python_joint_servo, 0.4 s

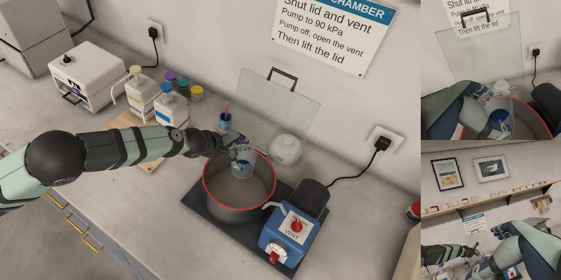R joints 142 66 79 129 22 -3 16, 403 -49 509, -1 96 -29, 96 9 26, 81, tips 13 -10 103, 18 89 104, 3 90 105, -11 90 102. L joints 128 -3 -26 78 -7 -4 73, 698 356 219, 51 -26 -82, -46 -89 -1, 62, tips 12 -1 104, 18 -76 105, 3 -75 105, -11 -72 102. Torso joints 768. Camera 521 -122 936, 10 61 -79, 99 -15 2
right.servo_j([2.477, 1.147, 1.385, 2.252, 0.380, -0.055, 0.279])
right.gripper.move(0.081)
right.move_thumb(0.013, -0.010, 0.103)
right.move_index(0.018, 0.089, 0.104)
right.move_middle(0.003, 0.090, 0.105)
right.move_ring(-0.011, 0.090, 0.102)
left.servo_j([2.234, -0.055, -0.457, 1.368, -0.115, -0.073, 1.282])
left.gripper.move(0.062)
left.move_thumb(0.012, -0.001, 0.104)
left.move_index(0.018, -0.076, 0.105)
left.move_middle(0.003, -0.075, 0.105)
left.move_ring(-0.011, -0.072, 0.102)
torso.move(0.768)

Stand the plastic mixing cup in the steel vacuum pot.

right.servo_j([2.475, 1.145, 1.385, 2.250, 0.379, -0.055, 0.278])
left.servo_j([2.169, -0.052, -0.435, 1.383, -0.085, 0.005, 1.295])
left.gripper.move(0.047)
left.move_thumb(0.012, -0.016, 0.104)
left.move_index(0.016, -0.066, 0.105)
left.move_middle(0.003, -0.072, 0.105)
left.move_ring(-0.010, -0.069, 0.102)
